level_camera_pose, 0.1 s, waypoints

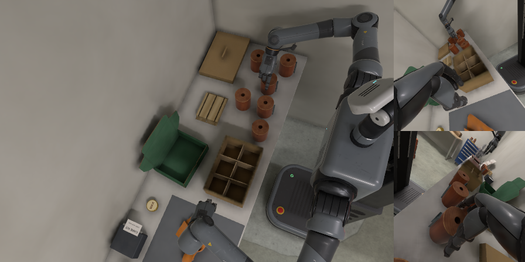R 161 1365 819, -2 100 -2, -43 -3 -90, 69, tips 17 -12 122, 29 103 125, 6 44 75, -13 41 66. L -126 1224 143, 0 100 1, -24 1 -97, 26, tips 16 -25 124, 25 -68 125, 6 -68 125, -13 -40 67. Base. Camera 1468, -13 92 37, 99 14 0
R540841455498600498457497410069t500500500i500500500m500500500r500500500 L468806286500600501476501403026t500500500i500500500m500500500r500500500 B500500500

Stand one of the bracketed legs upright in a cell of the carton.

R540842455498600498457497410069i500502500r500500499 B500500499
